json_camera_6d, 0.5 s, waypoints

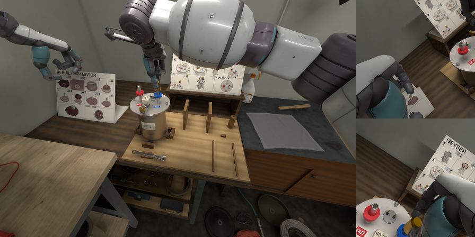R -88 -151 560, -1 76 64, 21 -63 75, 8, tips 18 39 153, 26 79 155, 9 55 87. L -411 -156 502, -1 77 64, -38 59 -71, 24, tips 24 -27 133, 25 -89 135, 9 -55 93. Base. Head 11 40. Camera 572, 0 -77 -64
{"right": {"position": [-0.088, -0.151, 0.560], "rotation": [-0.978, -0.141, 0.154, 0.209, -0.629, 0.749], "gripper": 0.008, "thumb": [0.018, 0.039, 0.153], "index": [0.026, 0.079, 0.155], "middle": [0.009, 0.055, 0.087]}, "left": {"position": [-0.411, -0.156, 0.502], "rotation": [0.925, 0.248, -0.287, -0.379, 0.592, -0.711], "gripper": 0.024, "thumb": [0.024, -0.027, 0.133], "index": [0.025, -0.089, 0.135], "middle": [0.009, -0.055, 0.093]}, "base": [0.000, 0.000, 0.000], "head": [0.189, 0.694]}

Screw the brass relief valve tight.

{"right": {"position": [-0.089, -0.151, 0.560], "rotation": [-0.978, -0.141, 0.155, 0.209, -0.629, 0.749], "gripper": 0.015, "thumb": [0.020, 0.035, 0.153], "index": [0.026, 0.085, 0.154], "middle": [0.009, 0.055, 0.087]}, "left": {"position": [-0.412, -0.156, 0.502], "rotation": [0.925, 0.248, -0.287, -0.379, 0.592, -0.711], "gripper": 0.024, "thumb": [0.025, -0.027, 0.133], "index": [0.025, -0.089, 0.135], "middle": [0.009, -0.055, 0.093]}, "base": [0.000, 0.000, 0.000], "head": [0.188, 0.694]}
